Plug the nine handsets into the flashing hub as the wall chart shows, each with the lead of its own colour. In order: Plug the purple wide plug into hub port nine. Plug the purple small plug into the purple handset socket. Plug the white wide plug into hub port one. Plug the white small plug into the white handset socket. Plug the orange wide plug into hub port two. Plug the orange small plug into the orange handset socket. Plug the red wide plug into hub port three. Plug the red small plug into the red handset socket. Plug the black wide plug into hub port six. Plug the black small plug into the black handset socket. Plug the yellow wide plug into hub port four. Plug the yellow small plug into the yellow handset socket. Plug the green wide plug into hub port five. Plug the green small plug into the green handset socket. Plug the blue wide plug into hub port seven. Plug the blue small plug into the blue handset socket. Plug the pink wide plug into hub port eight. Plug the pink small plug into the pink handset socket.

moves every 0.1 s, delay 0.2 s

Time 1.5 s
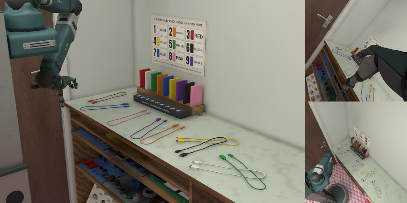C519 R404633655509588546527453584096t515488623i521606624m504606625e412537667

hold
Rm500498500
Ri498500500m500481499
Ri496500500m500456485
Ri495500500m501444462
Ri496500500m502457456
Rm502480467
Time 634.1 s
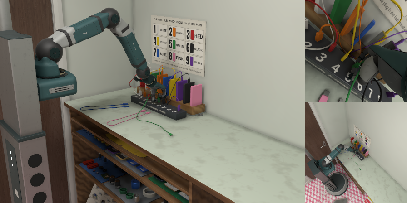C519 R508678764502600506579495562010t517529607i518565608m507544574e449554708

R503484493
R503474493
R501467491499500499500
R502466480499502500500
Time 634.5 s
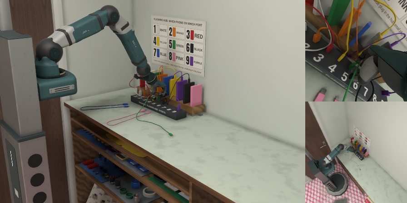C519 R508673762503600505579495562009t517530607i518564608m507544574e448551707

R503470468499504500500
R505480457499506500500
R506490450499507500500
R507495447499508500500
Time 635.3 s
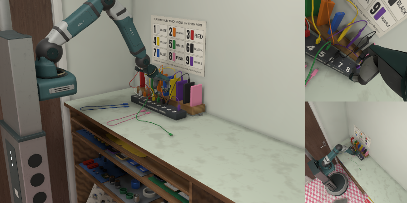C519 R512657730504600502587495549009t517530607i518564608m507544574e446531690

R507503445498509500500
R507510446498509500500
R508517448499509500500
R507523450499509500500
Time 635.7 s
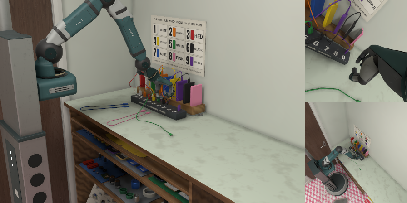C519 R515657707505600500593496536009t517530607i518564608m507544574e448528680

R506526451499509500500
R506526450499509500500
R506526451499509500500
R506524455499508500500
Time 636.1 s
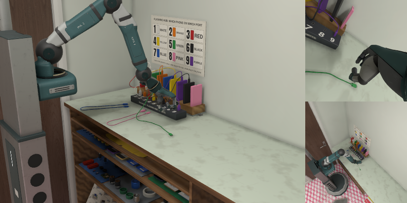C519 R518669684504600498598496522009t517530607i518564608m507544574e457535669

R505521460499507500500
R504517467499505500500
R503513474499504499500
R502508484
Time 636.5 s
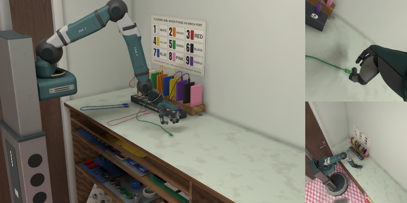C519 R520677668503600496599497512009t517530607i518564608m507544574e461541662

R500503494500501500500
hold
hold
R499508506500499502500
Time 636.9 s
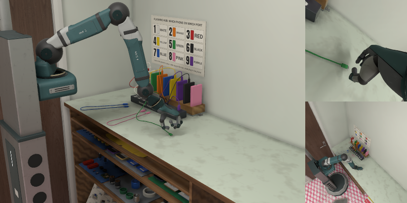C519 R521680663504600495600497509009t517530607i518564608m507544574e463544659

R498516513501498504500
R498518514501499504500
R498516511501499503500
R499512506
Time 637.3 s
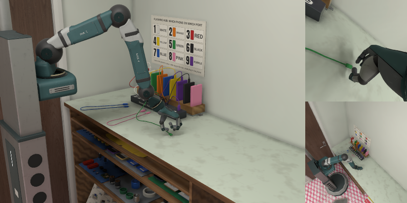C519 R520685667499600496599501510009t517530607i518564608m507544574e465548661

R499510503
R500508502
R500507501
R500504500
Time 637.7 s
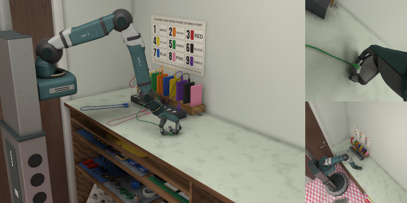C519 R520689669498600497599502511009t517530607i518564608m507544574e467551662

hold
Rt500504500i500496501
hold
hold
Rt500503500i500496501
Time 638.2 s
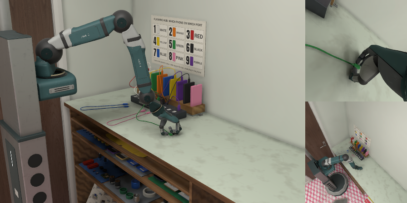C519 R520690669499600497599501511006t517532607i518562607m507544574e467553662

Ri500496501
Rt500498499i500499500
Rt501500498i501498499m500500499
Rt501501498m500500497
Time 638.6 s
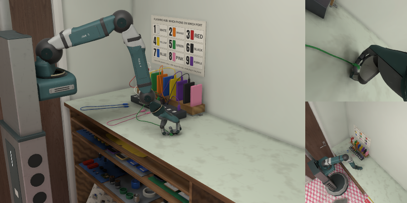C519 R520690669499600497599501511003t517534607i518560608m507544574e467553662

Rt500503499i500497499
R498502500m500500497
R498501500i500497500m500500497
R498500499m500500497
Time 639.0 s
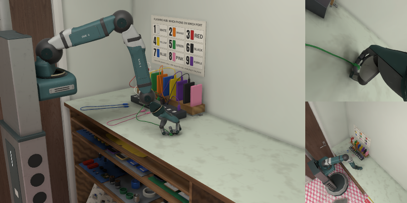C519 R520690669499600497599501511003t518534605i519559606m507544571e467553662

Rm500500497
R499500499t500502499i500497499m500500497
R499499500t500503499m500500497
R500497500
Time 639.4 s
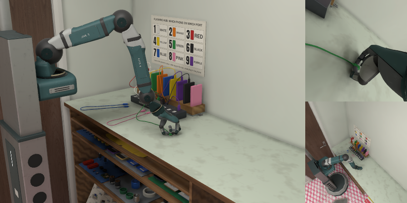C519 R520690669499600497599502511002t517534606i518559607m507544568e467552662

R500496500
hold
hold
hold
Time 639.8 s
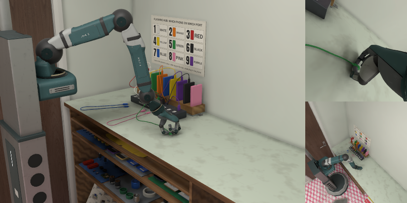C519 R520689669498600497599502511002t518534606i518559607m507544565e467551662

R504489506500499500500t500505498i501494497
R507479512500497500500t501507497i502492496m500501499
R509475517499496500500m500501498
R511478521499494499500
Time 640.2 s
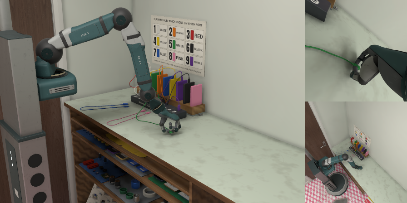C519 R521686671499600497599502512002t518534606i518558607m507544565e466550663

R514483527498492498500
R516488532497490498500
R517491535497488498500
R516493536496488497500
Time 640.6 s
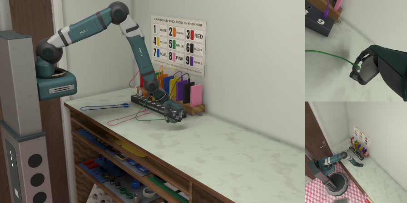C519 R527677682501600494597500525002t518535606i519558607m507545563e462544669

R515495535497488497500
R512496534497489496500
R509498533497489496500
R506501531497489497500
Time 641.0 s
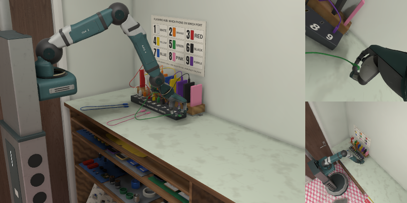C519 R533675695506599489592498539002t518535606i519558607m507545563e462546674

R504502529497490497500
R503502528497490496500
R503502527497490496500
R502503525497491497500
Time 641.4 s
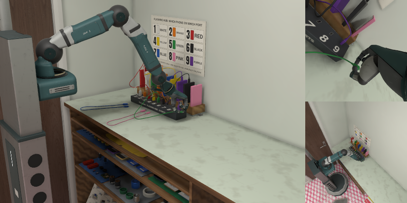C519 R536675707513598486585496553002t518535606i519557607m507545563e462549681

R501502516499495498500
hold
hold
hold
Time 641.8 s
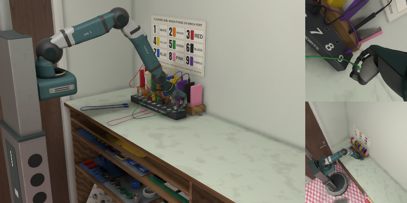C519 R537676716519597484579495562002t518535606i519557607m507545563e461552685

hold
R500506500
R500511500
R500513500
R501512500
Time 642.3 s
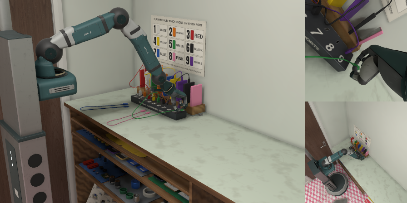C519 R537677716519597484579495561001t518535606i519557607m507545563e462552686

R500511500
R500510500
R500510500
R500509500
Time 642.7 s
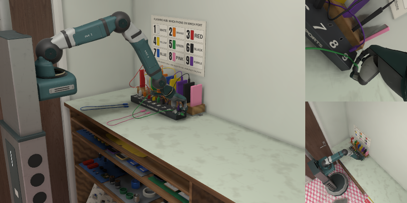C519 R537681716519597484579495561001t517535606i520557607m507545563e463556686

R500506499
hold
hold
hold
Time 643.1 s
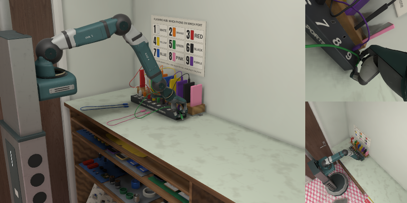C519 R537685716519597485579495561002t517534606i519557607m507545563e464559687

R500497498
R501490497499499500500t502508497
R501481497i501492496
R499473498500500500500
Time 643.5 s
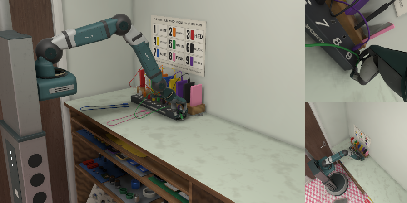C519 R537684716519597484579495561002t517535606i519558607m507545563e464559686

R493467499501501501500
R486461500502501501500
R479457503502501501500
R475456506503501502500
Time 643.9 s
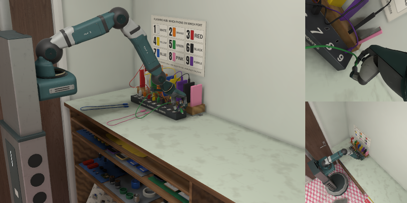C519 R536674715519597484579495561002t518535606i520557607m507545563e461549685

R473459513504501502500
R473463521504500503500
R473467529504499503500
R473470535505499503500
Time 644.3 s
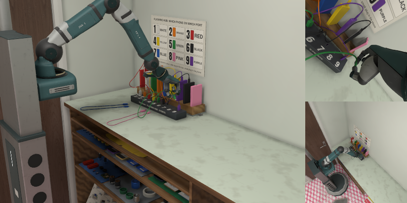C519 R526655718517598489580493560002t518535606i520557607m507545563e450532684

R474472537505499503500
R474473537505498504500
R473473537505498504500
R473474538505498504500
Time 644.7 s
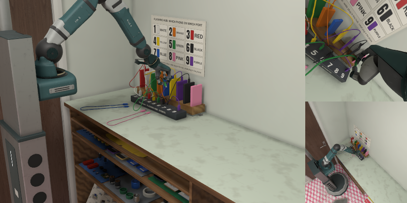C519 R514642731513599496579492561002t518534606i520557608m507545563e440522686

R475475540505498504500
R478477543505498504500
R484483547504498504500
R490488550504498504500
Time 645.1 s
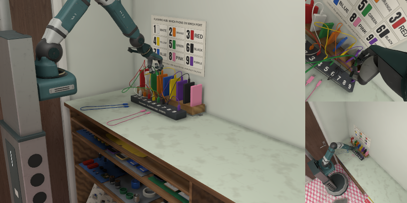C519 R503631747508600503578492562002t518534606i520557608m507545563e430517689

R495493552504499504500
R498496553505499504500
R500497554505500503500
R500497554504500503500
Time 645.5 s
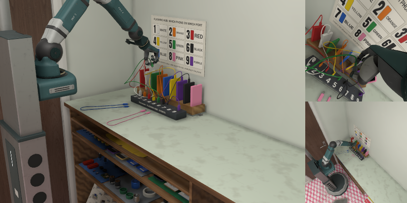C519 R498625768502600509577493564002t518534606i520557608m507545563e428519695

R500497553504500504500
R502498552504501504500
R507502551504502503500
R511507548504502503500
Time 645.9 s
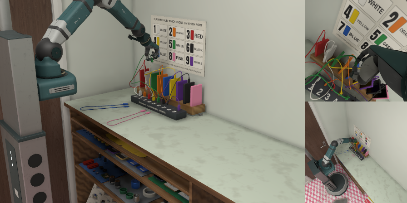C519 R498624794495599515577494563002t518534606i520557608m507545563e431531708

R514517536503502502500
R514525524
R510527512501501500500
R506524505
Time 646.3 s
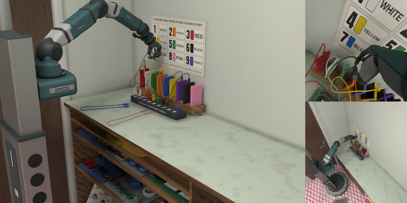C519 R502627811491598518579496561002t518534606i520557608m507545563e435545716

R503514501
hold
hold
hold
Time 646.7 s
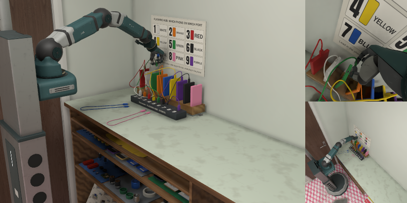C519 R505637814491598519580496560002t518534606i520557608m507545563e437555720

hold
hold
R498507503501500500500t502510495i501491494
R496514506t502512494i501489493
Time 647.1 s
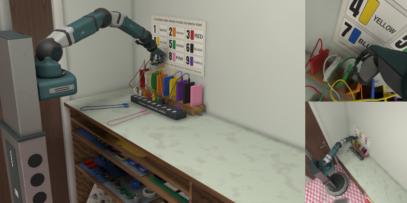C519 R505637814491598519580495560002t518534606i520557608m507545563e438555720

R496516507501500501500
R496514506t501513494i502488493
R497511503
R499508501
